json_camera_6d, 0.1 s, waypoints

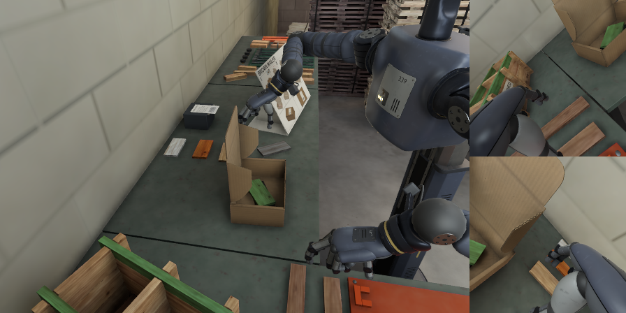R 77 -108 1107, -4 82 57, -99 4 -14, 78, tips 15 0 124, 24 93 125, 6 94 125, -10 40 66, -21 39 60. L 218 225 650, -6 80 60, 95 23 -22, 96, tips 15 12 123, 24 -106 124, 7 -106 125, -10 -40 66, -21 -39 59. Base. Camera 1528, -4 -82 -58
{"right": {"position": [0.077, -0.108, 1.107], "rotation": [0.137, 0.567, -0.813, -0.990, 0.044, -0.136], "gripper": 0.078, "thumb": [0.015, 0.000, 0.124], "index": [0.024, 0.093, 0.125], "middle": [0.006, 0.094, 0.125], "ring": [-0.010, 0.040, 0.066], "little": [-0.021, 0.039, 0.060]}, "left": {"position": [0.218, 0.225, 0.650], "rotation": [0.314, -0.559, 0.767, 0.948, 0.235, -0.217], "gripper": 0.096, "thumb": [0.015, 0.012, 0.123], "index": [0.024, -0.106, 0.124], "middle": [0.007, -0.106, 0.125], "ring": [-0.010, -0.040, 0.066], "little": [-0.021, -0.039, 0.059]}, "base": [0.000, 0.000, 0.000]}

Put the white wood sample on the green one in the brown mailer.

{"right": {"position": [0.036, -0.135, 1.102], "rotation": [0.172, 0.562, -0.809, -0.984, 0.058, -0.169], "gripper": 0.078, "thumb": [0.015, 0.001, 0.124], "index": [0.024, 0.093, 0.125], "middle": [0.006, 0.094, 0.125], "ring": [-0.010, 0.041, 0.066], "little": [-0.022, 0.039, 0.060]}, "left": {"position": [0.219, 0.225, 0.649], "rotation": [0.323, -0.553, 0.768, 0.945, 0.240, -0.224], "gripper": 0.096, "thumb": [0.015, 0.012, 0.123], "index": [0.024, -0.106, 0.124], "middle": [0.007, -0.107, 0.125], "ring": [-0.010, -0.041, 0.066], "little": [-0.022, -0.039, 0.058]}, "base": [0.000, 0.000, -0.001]}
